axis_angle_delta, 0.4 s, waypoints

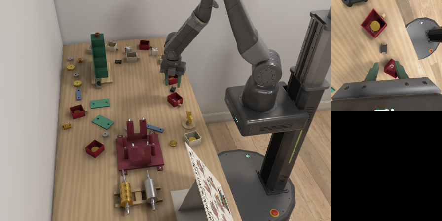R 408 -200 75, -1 0 -100, -91 41 1, 46. Base. Camera 703 1091 1097, -15 -73 -67, -98 18 2

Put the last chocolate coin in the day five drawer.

position: 2.8 14.5 -0.5; rotation: 0.06 -0.17 -0.98 2.7
base: 0.0 0.0 0.0
